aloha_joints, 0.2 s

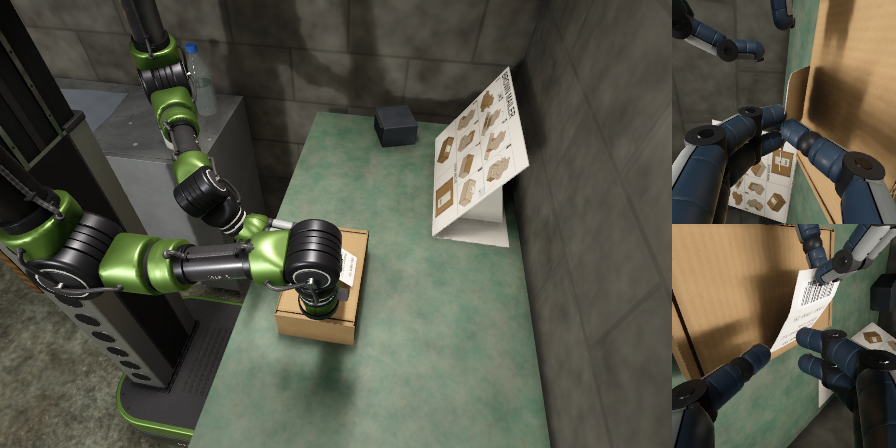R joints -6 5 97 4 -102 -84, 490 -75 161, 0 70 -72, 0 72 70, 20, tips 0 -19 146, 12 18 147, -12 18 147. L joints -56 -16 103 -30 -69 63, 429 -5 152, 96 0 -27, -27 0 -96, 0, tips 0 6 145, 12 -7 146, -12 -7 147. Torso joints 786. Base. Camera 577 -500 804, -12 65 -75, 99 17 0
[-0.978, -0.279, 1.798, -0.523, -1.206, 1.093, 0.00, 0.000, 0.006, 0.145, 0.012, -0.007, 0.146, -0.012, -0.007, 0.147, -0.100, 0.081, 1.701, 0.072, -1.773, -1.458, 0.16, 0.000, -0.019, 0.146, 0.012, 0.018, 0.147, -0.012, 0.018, 0.147, 0.786, 0.000, 0.000, 0.000]

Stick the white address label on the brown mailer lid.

[-0.959, -0.269, 1.797, -0.413, -1.265, 1.033, 0.00, 0.000, -0.001, 0.142, 0.012, -0.001, 0.144, -0.012, -0.001, 0.144, -0.103, 0.080, 1.700, 0.073, -1.772, -1.455, 0.16, 0.000, -0.019, 0.146, 0.012, 0.018, 0.147, -0.012, 0.018, 0.147, 0.786, 0.000, 0.000, 0.000]
